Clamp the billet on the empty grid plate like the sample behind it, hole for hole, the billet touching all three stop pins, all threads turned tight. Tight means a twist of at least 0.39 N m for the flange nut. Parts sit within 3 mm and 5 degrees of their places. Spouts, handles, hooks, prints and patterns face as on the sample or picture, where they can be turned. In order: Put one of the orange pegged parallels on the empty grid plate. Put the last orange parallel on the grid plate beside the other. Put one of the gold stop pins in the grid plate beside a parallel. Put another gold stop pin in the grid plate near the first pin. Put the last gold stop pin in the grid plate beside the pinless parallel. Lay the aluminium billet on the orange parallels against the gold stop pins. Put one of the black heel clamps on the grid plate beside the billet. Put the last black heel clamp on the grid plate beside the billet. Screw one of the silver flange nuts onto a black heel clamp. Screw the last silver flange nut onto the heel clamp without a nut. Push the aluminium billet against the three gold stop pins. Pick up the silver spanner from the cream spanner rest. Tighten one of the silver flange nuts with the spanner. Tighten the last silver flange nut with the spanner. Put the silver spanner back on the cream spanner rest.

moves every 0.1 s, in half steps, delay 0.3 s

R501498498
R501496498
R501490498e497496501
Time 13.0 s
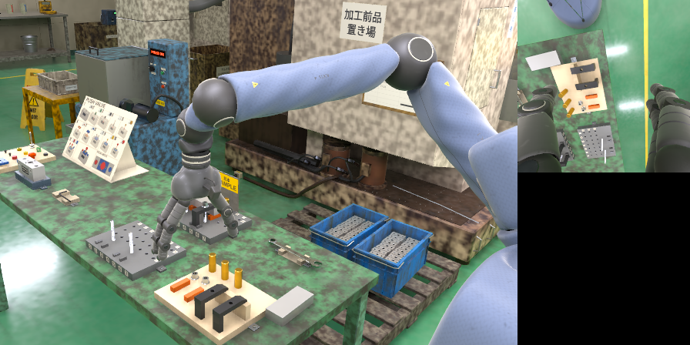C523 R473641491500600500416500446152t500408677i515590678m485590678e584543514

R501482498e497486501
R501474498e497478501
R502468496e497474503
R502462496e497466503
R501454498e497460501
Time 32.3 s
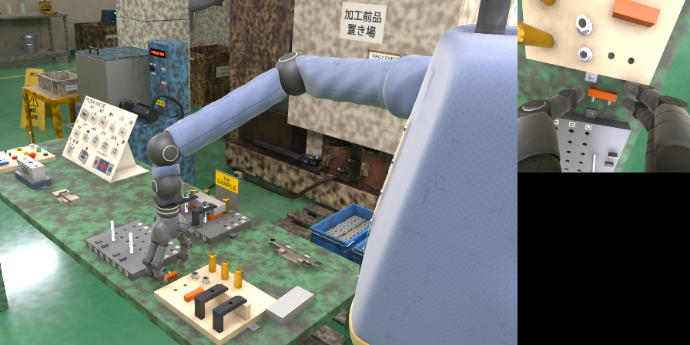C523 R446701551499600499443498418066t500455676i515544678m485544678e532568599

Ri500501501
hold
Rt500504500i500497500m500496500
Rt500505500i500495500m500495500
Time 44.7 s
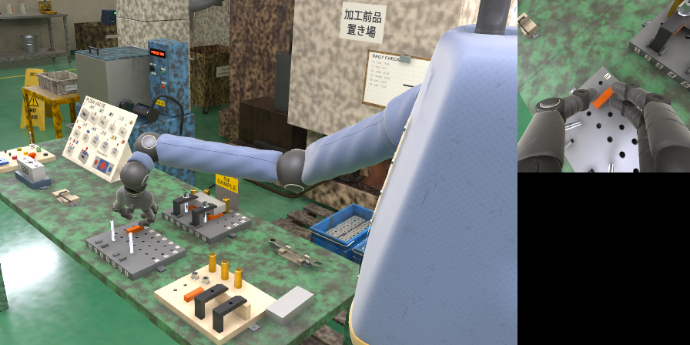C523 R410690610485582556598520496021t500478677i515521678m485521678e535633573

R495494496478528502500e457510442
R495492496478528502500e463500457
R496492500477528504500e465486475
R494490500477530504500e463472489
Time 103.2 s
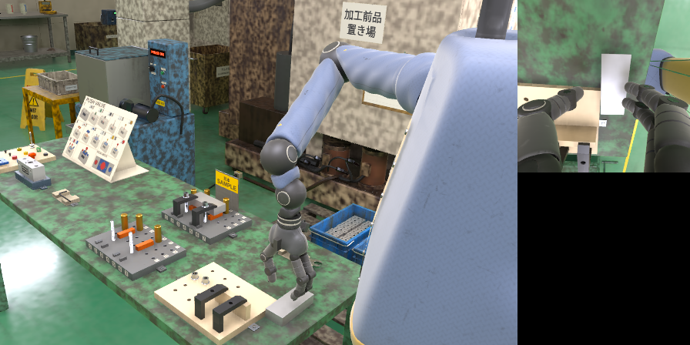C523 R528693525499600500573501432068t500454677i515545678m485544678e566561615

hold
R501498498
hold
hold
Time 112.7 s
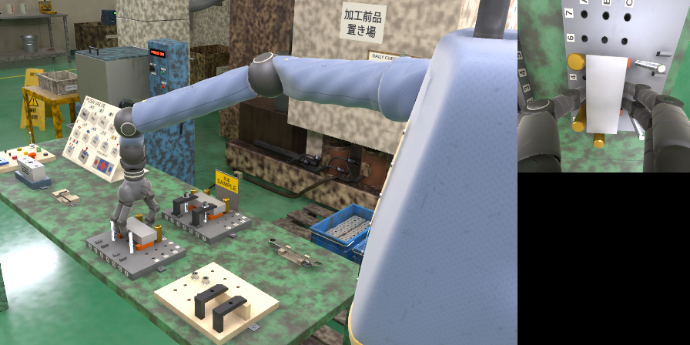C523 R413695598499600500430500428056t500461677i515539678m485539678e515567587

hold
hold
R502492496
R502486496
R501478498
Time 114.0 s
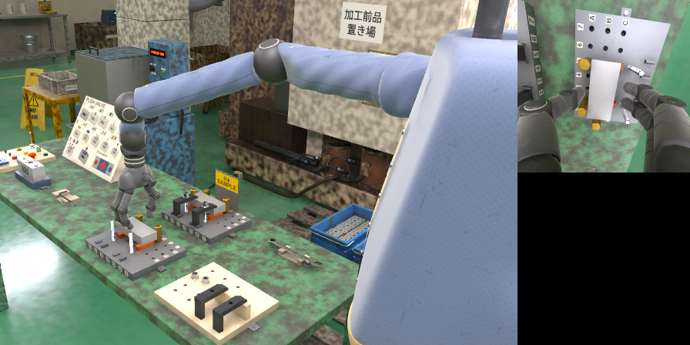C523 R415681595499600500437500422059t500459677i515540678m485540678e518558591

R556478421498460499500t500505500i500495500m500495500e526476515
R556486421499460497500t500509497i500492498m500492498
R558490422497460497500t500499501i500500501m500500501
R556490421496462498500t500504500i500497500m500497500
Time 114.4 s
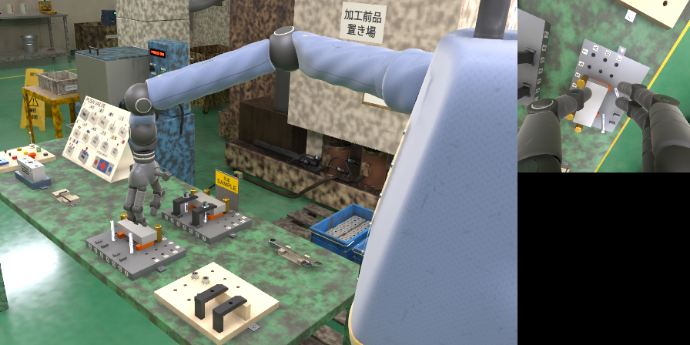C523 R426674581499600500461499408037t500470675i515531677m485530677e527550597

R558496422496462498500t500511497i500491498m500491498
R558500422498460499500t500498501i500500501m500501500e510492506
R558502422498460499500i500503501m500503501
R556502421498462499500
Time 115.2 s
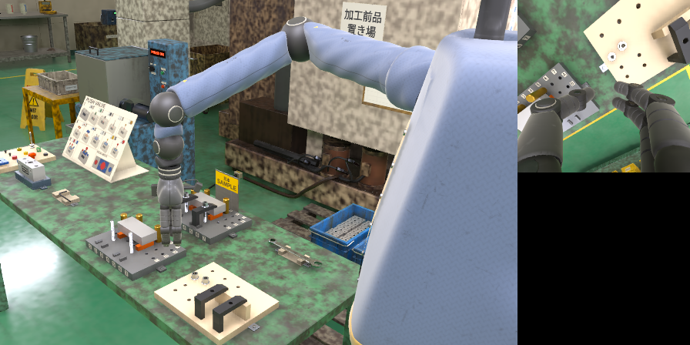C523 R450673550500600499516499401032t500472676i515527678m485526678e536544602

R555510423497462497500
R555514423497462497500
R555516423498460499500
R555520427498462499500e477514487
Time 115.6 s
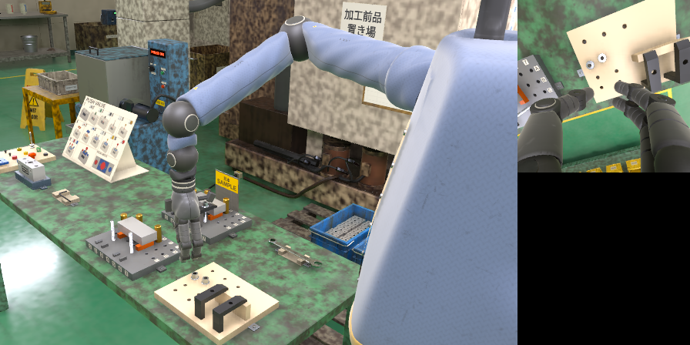C523 R461675535500600498543498410033t500472677i515527678m485527678e535543601

R549522432498468499500e476514486
R540520443498478499500
R528520462500488500500
R515514480
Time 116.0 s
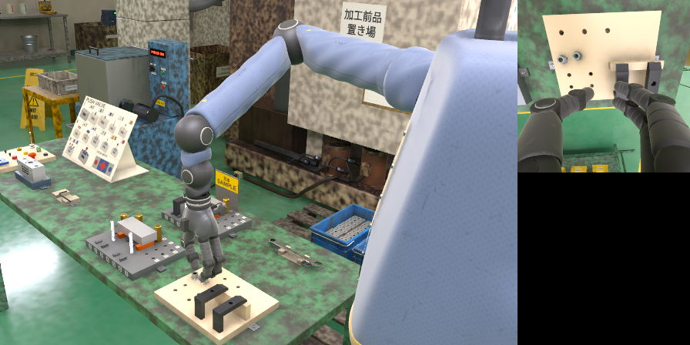C523 R473679519502600498566497425033t500472677i515527678m485527678e530546599

R506508490
hold
hold
hold
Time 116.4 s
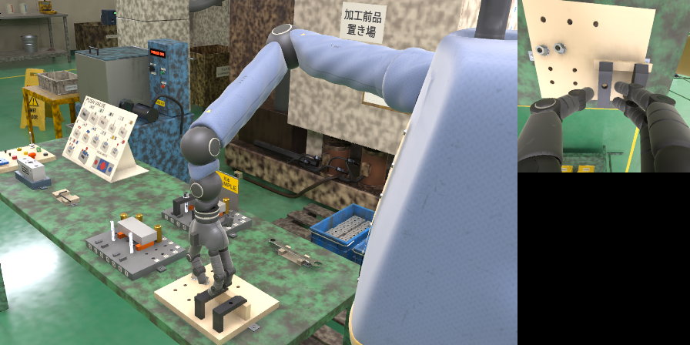C523 R478684513502600498572497431033t500472677i515527678m485527678e526549596

hold
R503508497
R505518498
R503524497
R501524498
R502520496
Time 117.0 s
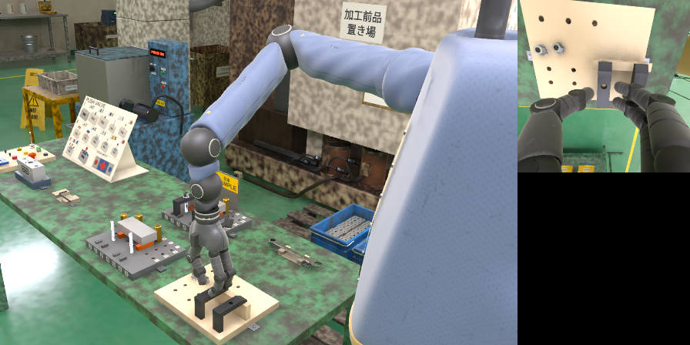C523 R478684513502600498572497431033t500472677i515527678m485527678e526550596

R502512496500500500500
R501504498
R501500498
hold
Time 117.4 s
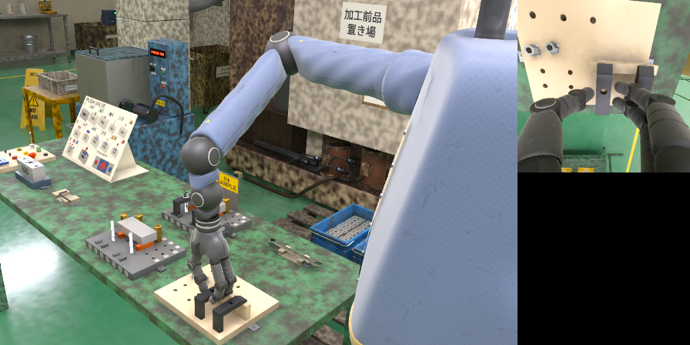C523 R478690513502600498572497431033t500472677i515527678m485527678e526554596

Rt500504500i500496500m500496500
Rt500505500i500495500m500495500
Rt500505500i500495500m500495500
Rt500505500i500495500m500495500
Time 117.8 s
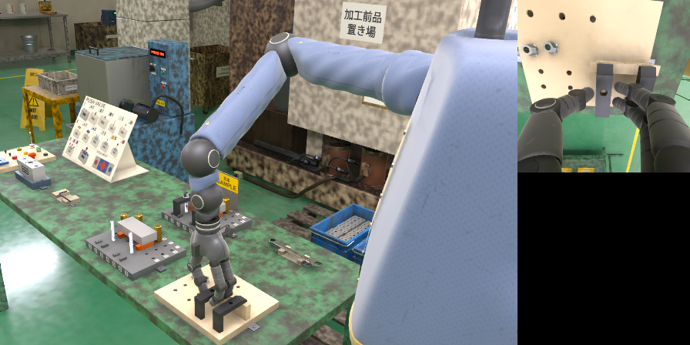C523 R478691513502600497572497431032t500472677i515527678m485527678e526554596

Rt500502500i500495500m500495500
Rt500503499i500498499m500497499
Rt500511496i500493497m500492497
Rt500518492i500488495m500488495
Rt500520492i500486495m500486495
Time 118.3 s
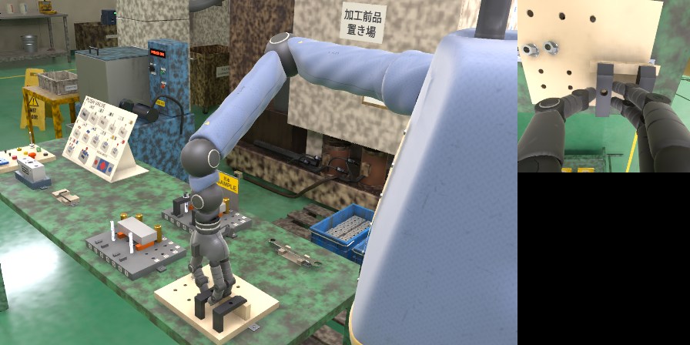C523 R478691513502600497572497431022t500476677i515521679m485521679e526554596

Ri500486495m500485495
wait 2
R502492496
R500484500
R491472507
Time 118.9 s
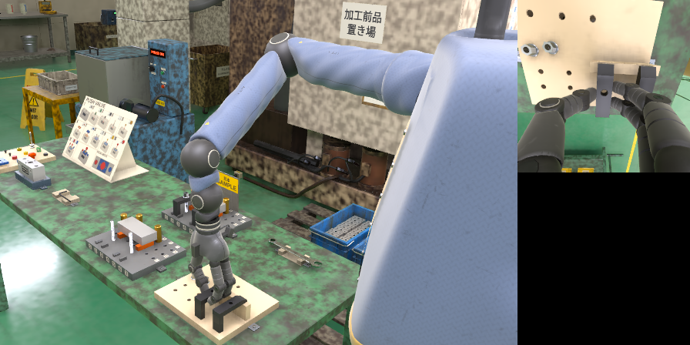C523 R478691513502600497572497431020t500478676i515521678m485521678e526554596

R477466519e510472506
R456462540e514470508
R437464559e514470508
R423468572e514478508
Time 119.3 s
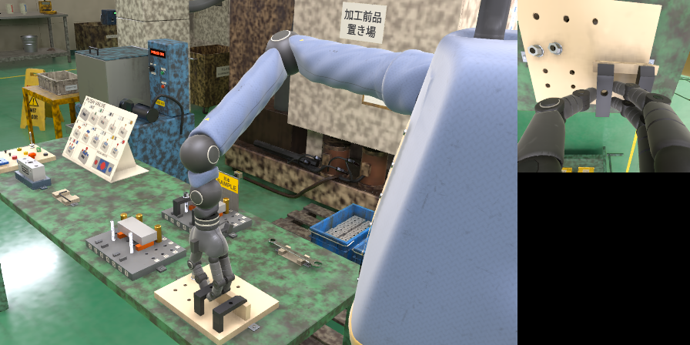C523 R477687514502600497572497431020t500478676i515521678m485521678e526553596

R422476574e506484502
R422482574e502490501
R420480575e493486495
R422486574e487494490
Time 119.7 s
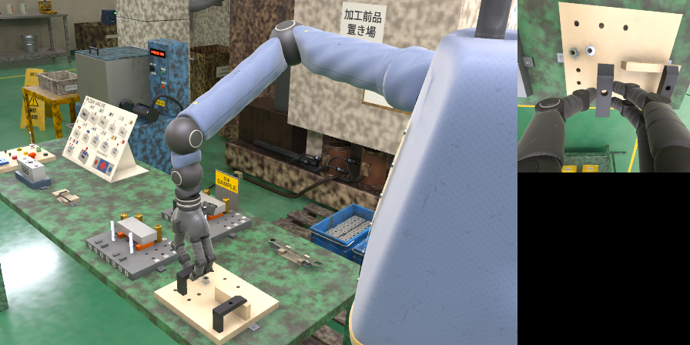C523 R463682527503600497572496431020t500478676i515521678m485521678e528546598

R420486575e483498489
R422488574e478500485
R422488576e471498480
R422490576
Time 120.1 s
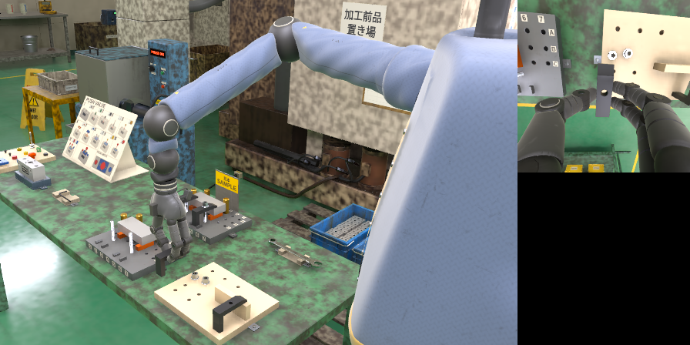C523 R446679543503600497572496431020t500478676i515521678m485521678e527544596

R420490575
R422494574
R421494574
R422494574e446514457
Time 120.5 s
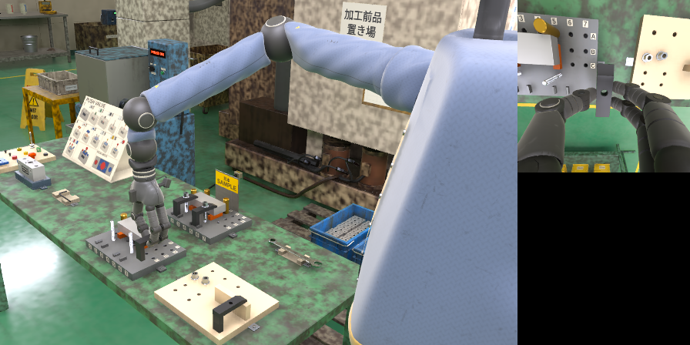C523 R430677559503600497572496431020t500478676i515521678m485521678e522543593

R422496574e437518447
R420498575
R422502574
R430506567
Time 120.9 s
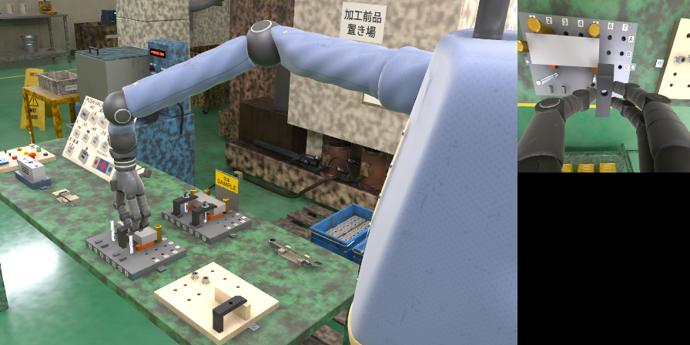C523 R413677575503600497572495431020t500478676i515521678m485521678e512545585

R438506557
R459508537
R477508519
R493504506
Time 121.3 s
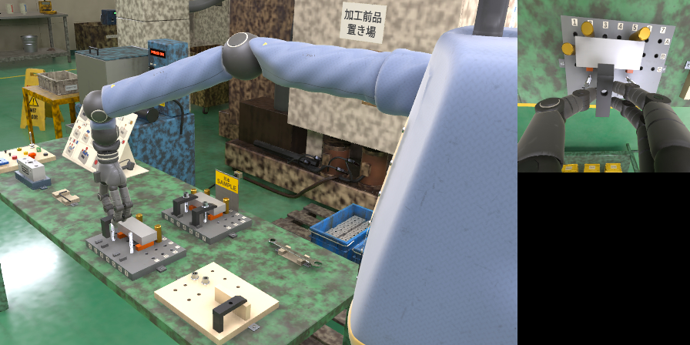C523 R397679591503600497572495431020t500478676i515521678m485521678e498552572

hold
R503496497501502503500
hold
hold
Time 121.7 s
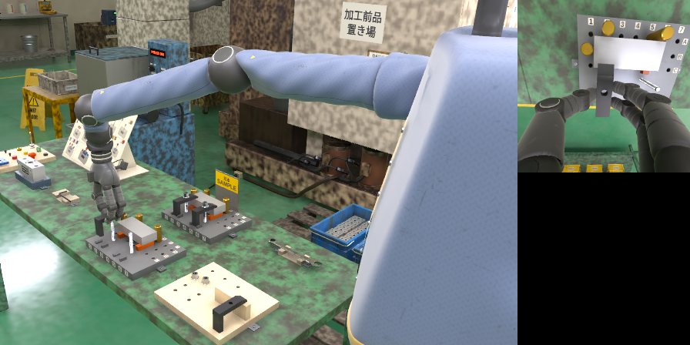C523 R392681595503600497572496431020t500478676i515521678m485521678e491559562

hold
R509502495500498500500
R511510494
R510518496
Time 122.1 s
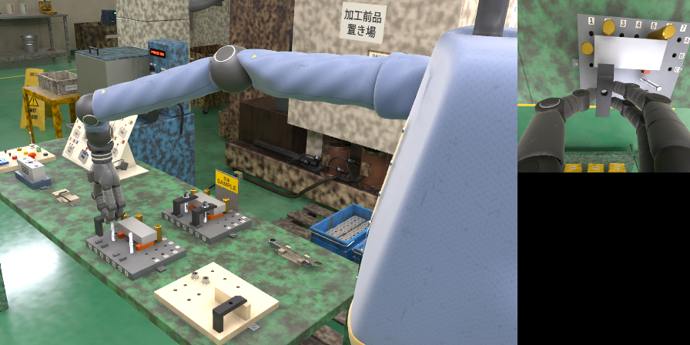C523 R392681595502600498572497430020t500478676i515521678m485521678e491559563

R506522496t500518493m500484494
R504522495
R502520494
R503514497
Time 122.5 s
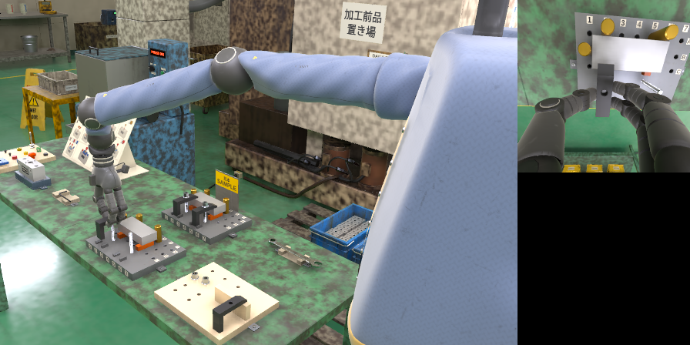C523 R393684595502600497572497431020t500478676i515521678m485521678e492560564

R504510495e485542474
Re486538477
hold
hold
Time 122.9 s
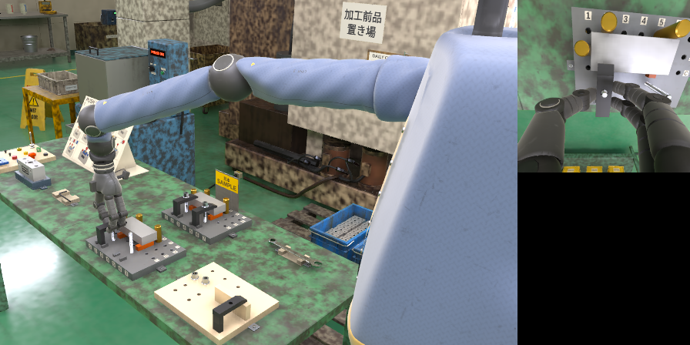C523 R393689595502600497572497431020t500478676i515521678m485521678e491564562

hold
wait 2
R504498495t500509497i500493498m500492497
Rt500499500i500499500m500499500
Rt500499500i500502500m500502500
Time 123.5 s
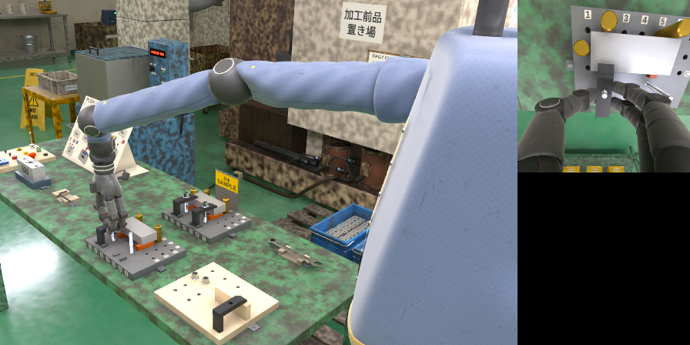C523 R393690595502600497572497431020t500478676i515521678m485520678e491566561

Rt500498500i500503500m500503500
Rt500497500i500504500m500504500
Rt500496500i500504500m500505500
hold
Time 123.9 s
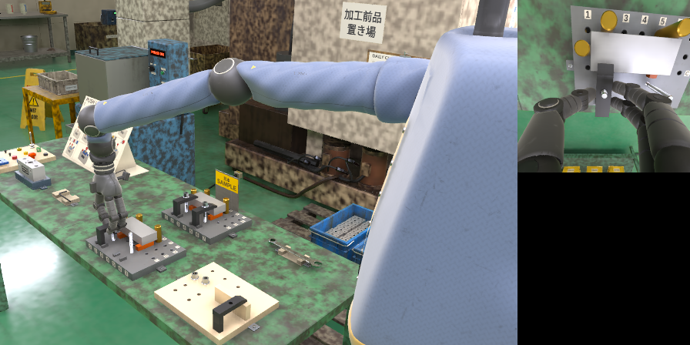C523 R393690595502600497572497431024t500476676i515522678m485522678e491566561

Rt500498500
Ri500501500
hold
R505492498
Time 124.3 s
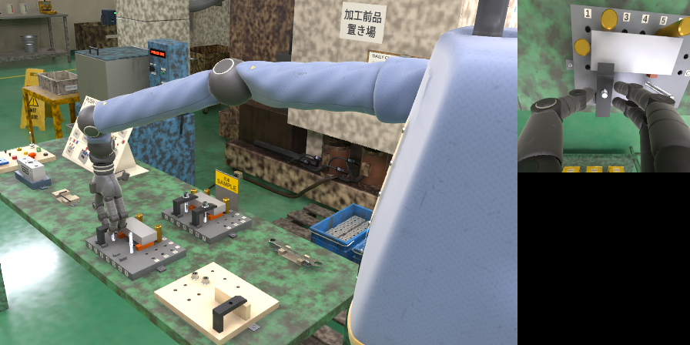C523 R393690595502600497572497431032t500472677i515527678m485527678e491567561

R505486498
R506476496
R506468496
R512458492501500498500
R524448477
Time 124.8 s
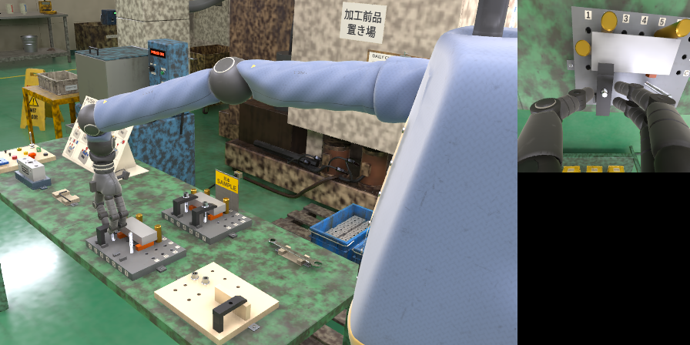C523 R393689595502600497572497431033t500472677i515527678m485527678e491566562

R543446457
R565454440
R578466426
R582474419
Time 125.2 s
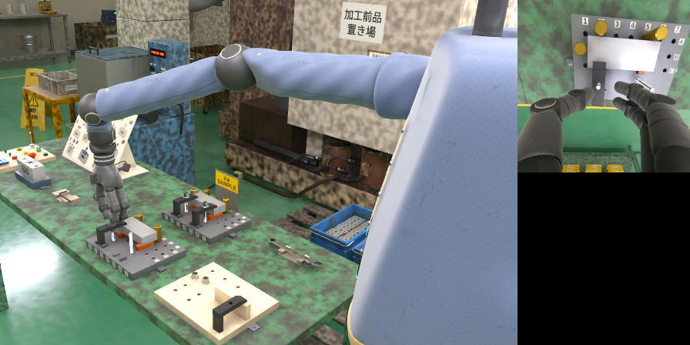C523 R395680592502600498572497431033t500472677i515527678m485527678e495559567

R581482416
R583490417
R582494415
R584496415
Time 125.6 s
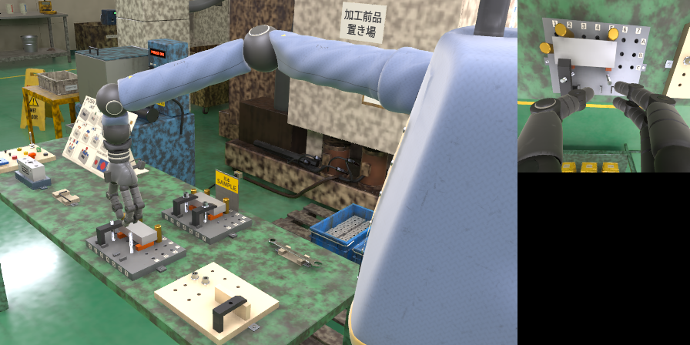C523 R411673577502600499572498431033t500472677i515527678m485527678e510548584

R584498415e537498526
R586500416
R584502415
R584504415
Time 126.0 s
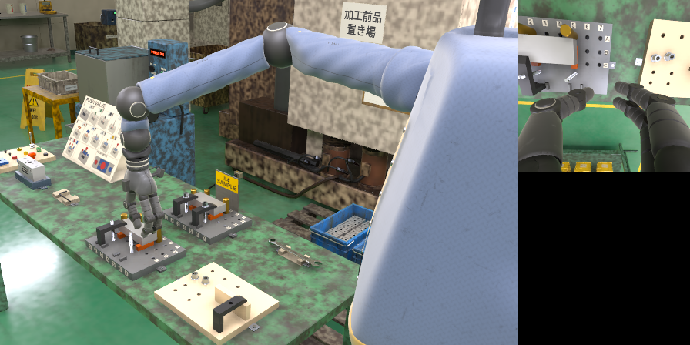C523 R428672561501600499572498431033t500472677i515527678m485527678e522547593

R584508415
R584508415e517514511
R584508415e510512506
R582510415e505510504
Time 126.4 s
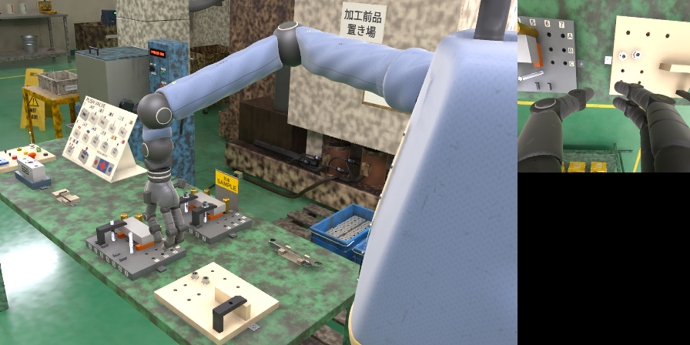C523 R446673544501600498572498431033t500472677i515527678m485527678e529547598

R582510415
R581512416
R582516419
R582516419
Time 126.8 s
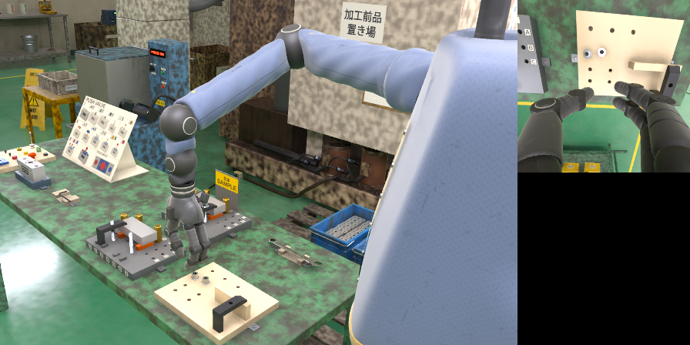C523 R463675527502600498572498431033t500472677i515527678m485527678e532549600

R580518420e482522491
R572520428e478522485
R556520443e483524489
R535518462
